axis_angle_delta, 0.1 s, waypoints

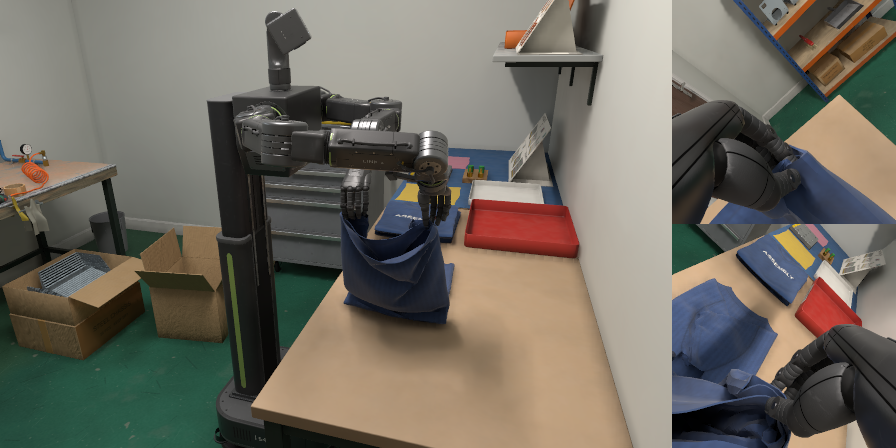R 542 -328 1090, 0 0 -100, -1 100 0, 1, tips 13 35 103, 18 49 105, 3 49 105, -11 42 102, -24 44 92. L 363 -328 1090, 0 -8 -100, -1 100 -8, 0, tips 14 -39 102, 18 -50 105, 3 -46 104, -11 -43 102, -24 -45 92. Base. Camera 683 -1360 1496, -30 88 -37, 95 32 -2

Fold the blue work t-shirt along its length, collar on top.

right position: 0.0 0.5 0.0; rotation: -1.00 -0.07 0.01 0.7; gripper: 0.0; thumb: 0.2 1.9 -0.9; index: -0.1 -1.3 -0.5; middle: 0.0 -0.7 -0.3; ring: 0.0 0.0 0.0; little: 0.0 0.0 0.0
left position: 0.0 0.5 0.0; rotation: -0.91 -0.41 0.01 0.2; gripper: 0.0; thumb: 0.2 -1.5 -0.7; index: -0.1 1.3 -0.5; middle: 0.0 0.3 -0.2; ring: 0.0 0.0 0.0; little: 0.0 -0.1 0.0
base: 0.0 -0.4 0.0
